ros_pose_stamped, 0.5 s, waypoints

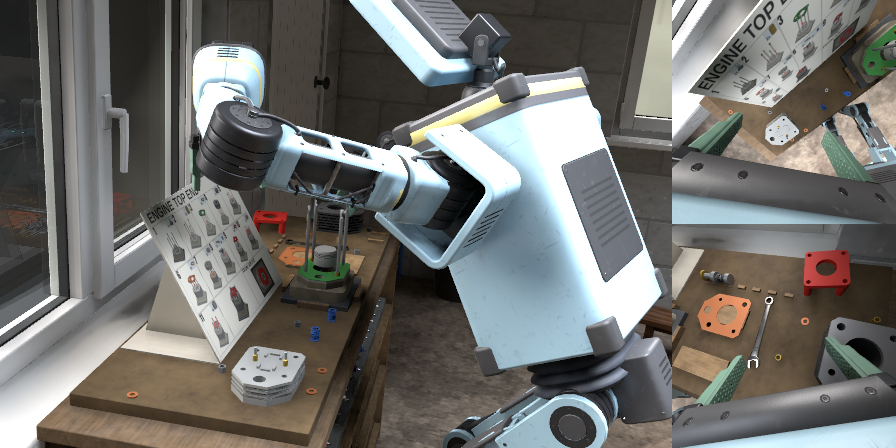R 652 -350 123, 36 48 -80, 79 -61 -1, 110. L 439 328 341, -1 0 -100, -51 -86 1, 110. Base. Camera -434 1259 665, 54 -79 -29, -81 -58 7
right_pose: {position: {x: 0.6519, y: -0.3498, z: 0.1233}, orientation: {x: -0.852, y: -0.417, z: -0.282, w: 0.142}}
right_gripper: {position: 0.1100}
left_pose: {position: {x: 0.4389, y: 0.3278, z: 0.3414}, orientation: {x: 0.965, y: -0.264, z: -0.003, w: 0.002}}
left_gripper: {position: 0.1100}
base: {forward: 0.0000, left: 0.0000, turn_left: 0.000}

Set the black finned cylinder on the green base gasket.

right_pose: {position: {x: 0.7007, y: -0.4414, z: 0.1228}, orientation: {x: -0.944, y: -0.199, z: -0.257, w: 0.055}}
left_pose: {position: {x: 0.4391, y: 0.3281, z: 0.3412}, orientation: {x: 0.965, y: -0.264, z: -0.003, w: 0.002}}
base: {forward: 0.0001, left: 0.0000, turn_left: 0.000}
